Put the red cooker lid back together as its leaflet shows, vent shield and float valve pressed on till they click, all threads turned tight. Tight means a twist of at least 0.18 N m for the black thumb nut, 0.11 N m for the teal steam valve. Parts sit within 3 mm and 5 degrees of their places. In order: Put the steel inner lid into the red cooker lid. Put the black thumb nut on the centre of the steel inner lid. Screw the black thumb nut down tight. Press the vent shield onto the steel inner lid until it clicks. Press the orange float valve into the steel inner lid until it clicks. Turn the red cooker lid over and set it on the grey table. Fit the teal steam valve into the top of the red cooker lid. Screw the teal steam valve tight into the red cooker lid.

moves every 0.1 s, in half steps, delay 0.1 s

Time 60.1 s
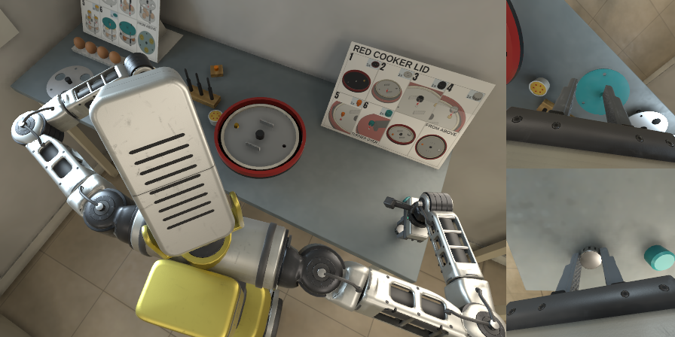C563 R607738318500600500522500598031e598664249 L422698394501600500400501496041e366655354

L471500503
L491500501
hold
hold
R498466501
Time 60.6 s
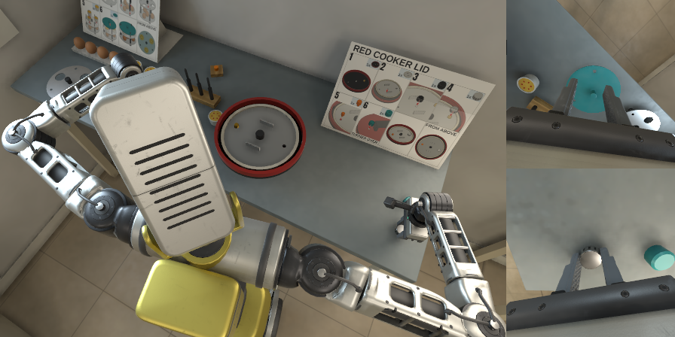C563 R607738318500600500522500598031e597664249 L416698394501600500400501496041e361656349

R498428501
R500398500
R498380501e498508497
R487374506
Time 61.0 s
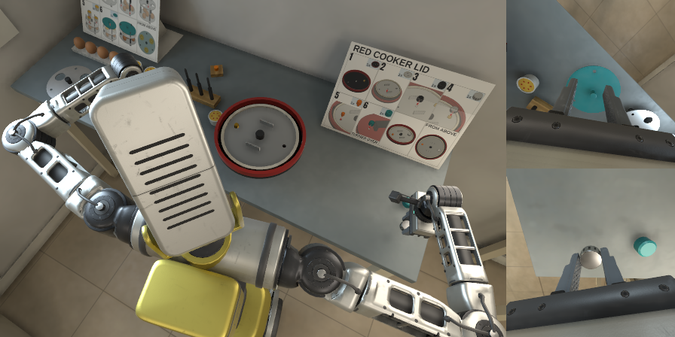C563 R607725318500600500522500598032e597665246 L417698394501600500400501496041e361656349

R471382510
R440410521
R417440531
R422472528
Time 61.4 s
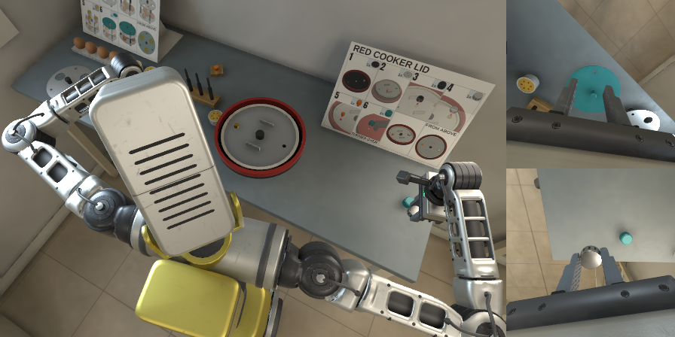C563 R600700320500600500522500598031e598663250 L417698394501600500400501496041e361656349

R441492520
R469500511
R491502504
hold
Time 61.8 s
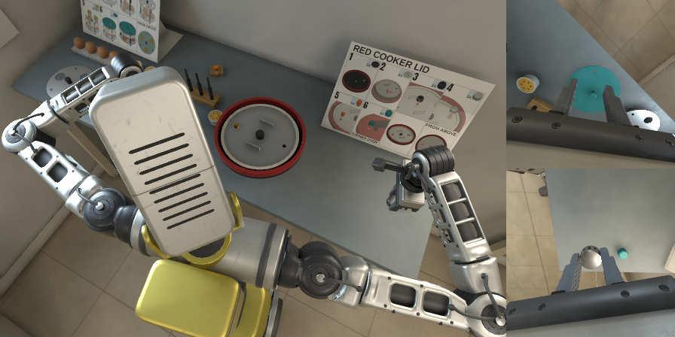C563 R587696325500600500522500598031e600660257 L417698394501600500400501496041e361656349

hold
R500500500
B501500506
B502500515
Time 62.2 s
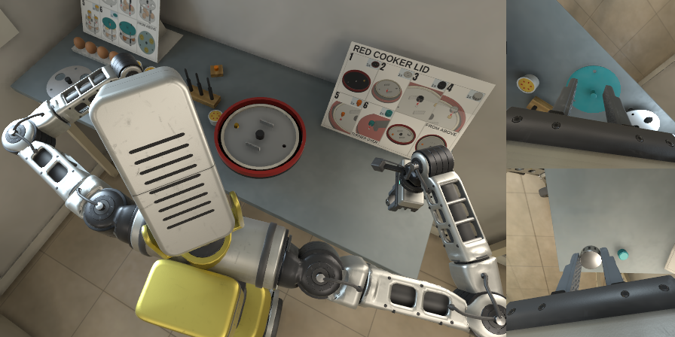C563 R587697325500600500522500598031e600660257 L416698394501600500400501496041e361656349

B504500526
L497500499 B506500536
R499500503 B507500546
B508501555
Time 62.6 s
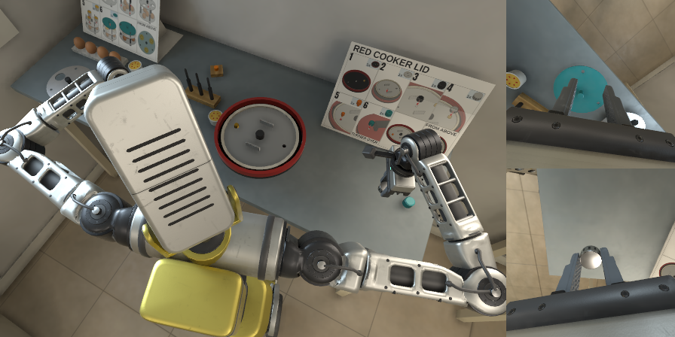C563 R583697337500600500513500599031e602660268 L407698390500600500401501487041e357656342

B509501563
B510501568
R498500501 B511500573
L499500498 B512500576
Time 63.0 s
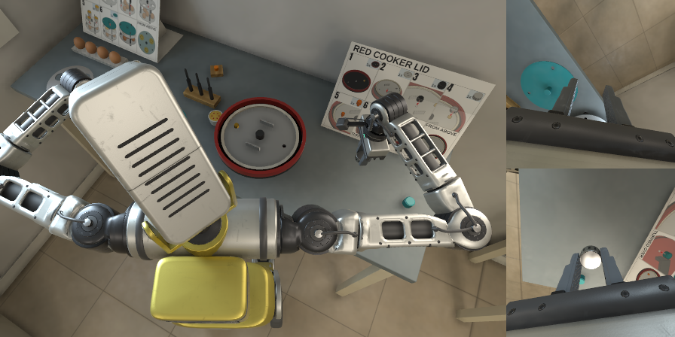C563 R569697362500600500493500600031e602660296 L386698380501600500405501468041e347656323

B512501578
B512501579
B512501578
B511501574
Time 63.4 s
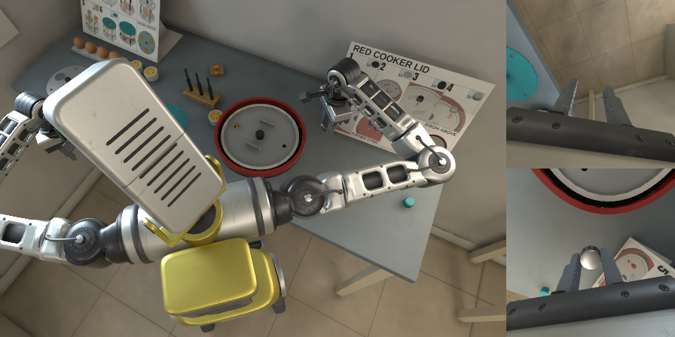C563 R547697388500600500470500595031e595659332 L365698362500600501416501446041e341656298

B510501570
L500500500 B509501564
B509500558
B508500549
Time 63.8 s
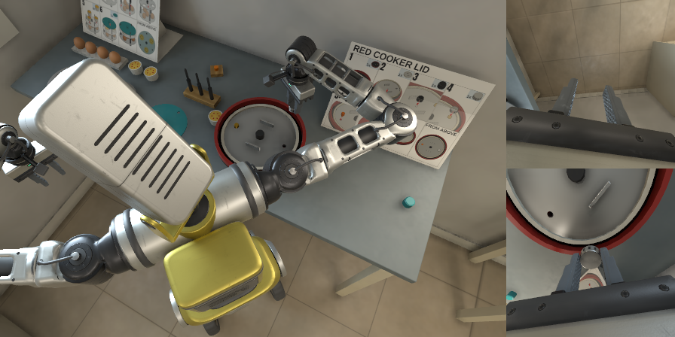C563 R523697406500600500451500587031e581659361 L351698342500600501429501430041e340656274

R503500501 L501500502 B506500540
B504500530
B503500520
R502500499 L501500502 B502500509
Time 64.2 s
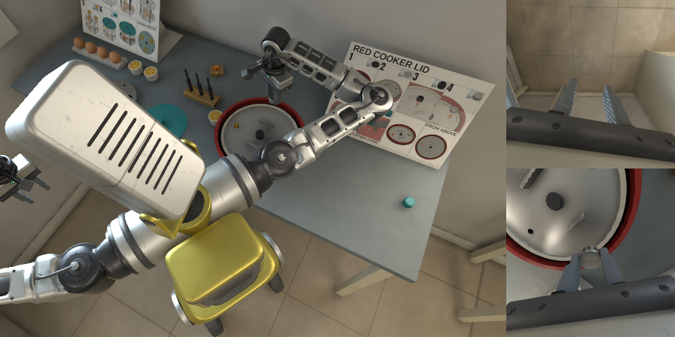C563 R509697413500600500441500581031e570660377 L345698331500600501437501422041e342656260

R502500499
hold
hold
hold
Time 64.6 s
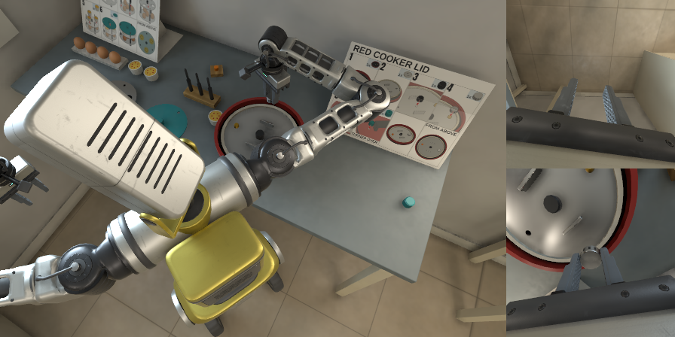C563 R508697414500600500441500580031e569660379 L345698330500600501438501422041e342656259

R475504488500522500500 L526504524501502497517
R449508474500546500500 L552506549503504493500
R432510466500566500500 L572510568506508487500
R427510462500582500500 L583512577510512479500
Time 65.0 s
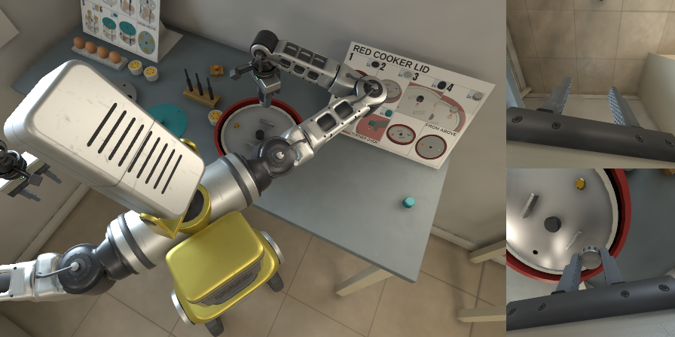C563 R501698410501600500460500592031e567658382 L352699337504600502436504423058e341656264

R426512461501588502500 L588512581513514472500
R430514463499582503500 L589510580514516471500e501512562
R442518471499556503500 L592508576516516470500e504512560
R457520478498528501500 L595510571516516470500e505518554
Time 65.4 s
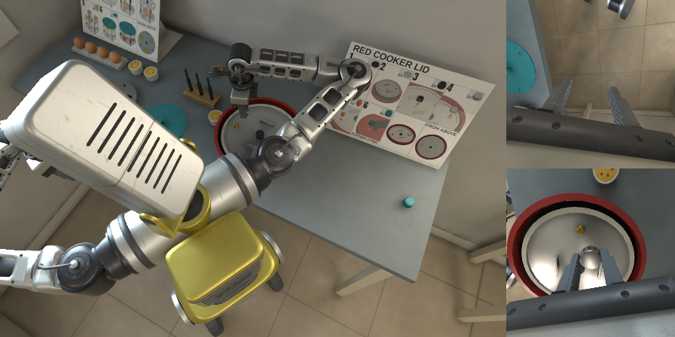C563 R485701402500600500519500598031e558653391 L371702354524597509431524432058e341658278

R478514488500512500500 L599510566519516471500
L602508559520516472500
R500500500 L607508551520514472500
L609508545522514471500
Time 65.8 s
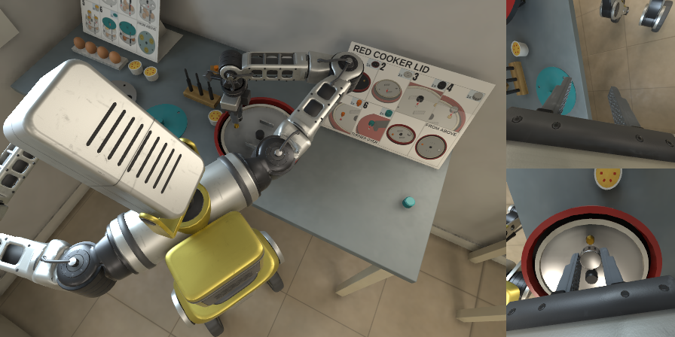C563 R481703400500600500527500596031e553651395 L393704368546587517431547445058e343663290

L612508534522514471500
L613506525523512473500e514538529
L615506514524512472500e516540523
L616508504524512472500
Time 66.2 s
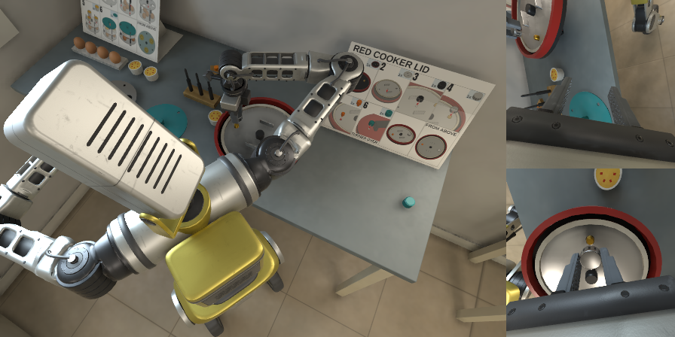C563 R481703400500600500527500596031e553652395 L418705375565572524438568461058e346672299

L615508500524510474500
L615508500524510474500
L614514501520508479500
L605520502514504486500
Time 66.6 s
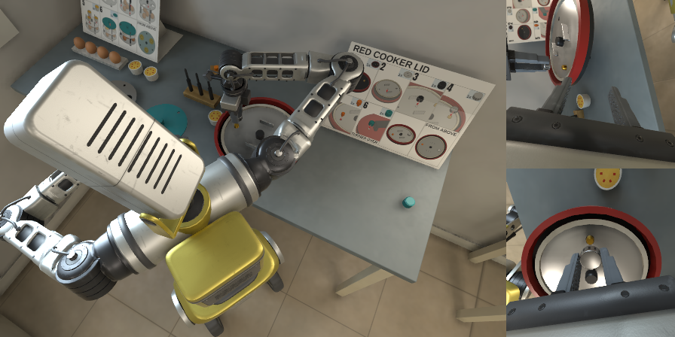C563 R481703400500600500527500596031e553652395 L444707375579553529451584478058e351683304

L580522504509502492500
L552522506
L523516506
L506506501
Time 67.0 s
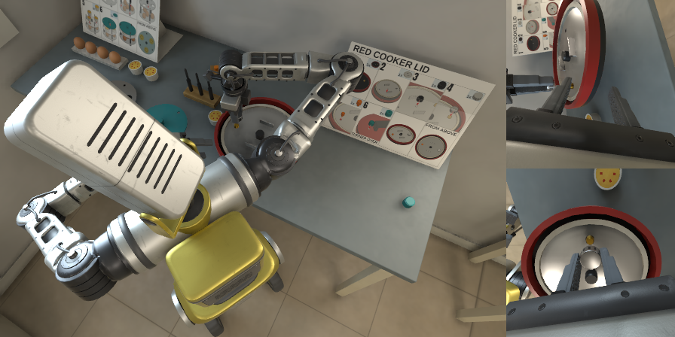C563 R481703400500600500527500596031e553652395 L459712376582548531455588484058e359690312

hold
hold
hold
hold
L514510507
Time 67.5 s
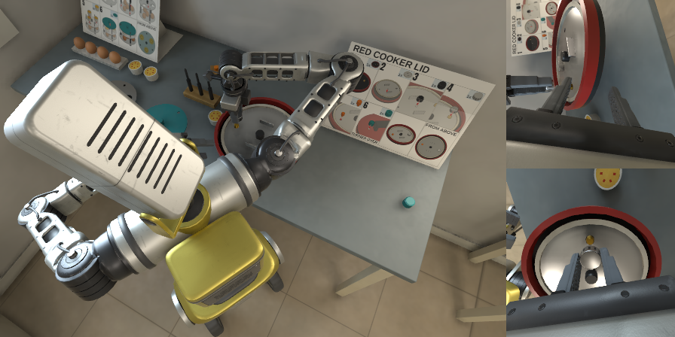C563 R481703400500600500527500596031e553652395 L459712376582548531455588484058e359690312

L532520515
L543526517e530510530
L544526516e530510530
L535522513
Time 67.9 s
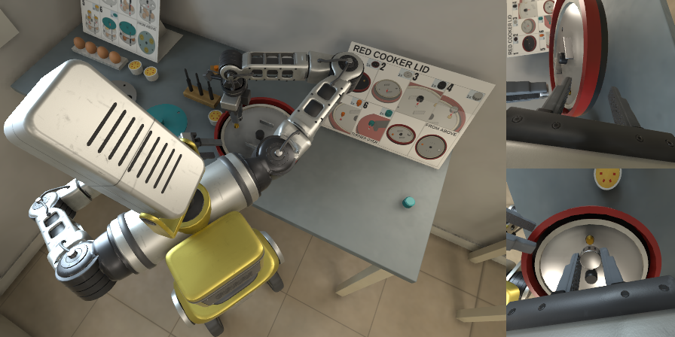C563 R481703400500600500527500596031e553651395 L466716379582548530455588484058e364692316

L526516509
L513508506
hold
hold
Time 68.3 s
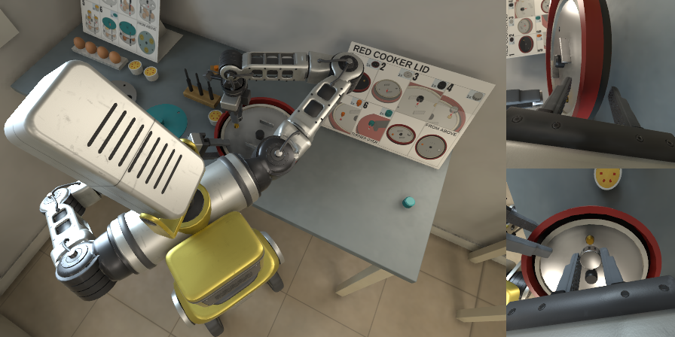C563 R481703400500600500527500596031e553652395 L471719380582548531455588484058e368694320

L498500501500500500460
L500498500500500500460
L500498500500500500460
L500498500500500500490
L500498500502502499490
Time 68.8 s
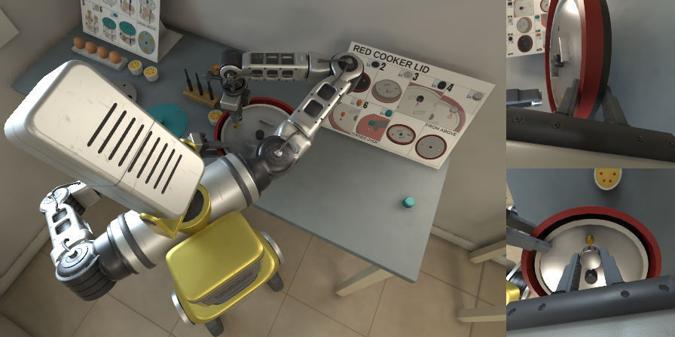C563 R481703400500600500527500596031e553652395 L471719380582548531455588483034e368694320

L500498500503502498490
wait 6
L500496500
hold
hold
R494518502e495496503
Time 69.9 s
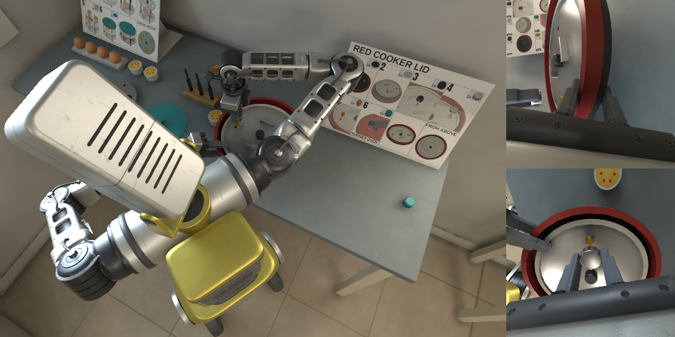C563 R481703400500600500527500596031e553652395 L471719381582549530455587482034e368694320

R489536502e488500508
R489538502e493502507 L501496497503500498500
R493532500
R496522501
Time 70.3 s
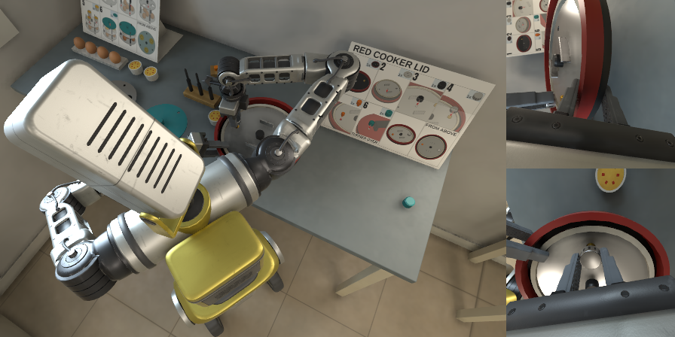C563 R479710401500600500527500596031e551652396 L471719380582549530455587482034e368693320

R498514501 L500496500
R500512500
R500514500
R500516500
